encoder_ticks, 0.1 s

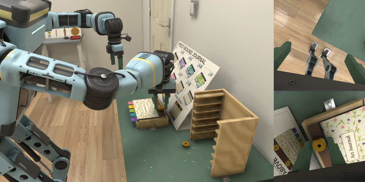R joints 87 10 -66 60 60 -94 -38, 595 -87 74, -1 0 -100, -99 14 1, 32. L joints 102 51 -85 117 84 -91 -99, 434 225 161, 0 0 -100, 27 -96 0, 110. Torso joints 450. Base. Camera 390 -822 543, 12 88 -46, 99 -16 -3
3038,2159,1295,2726,2731,982,1613,32,3205,2628,1081,3374,3000,1018,922,110,450,0,0,2048

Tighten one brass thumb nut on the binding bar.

3048,2168,1269,2733,2757,997,1326,32,3205,2628,1081,3374,3000,1018,922,110,450,0,0,2048
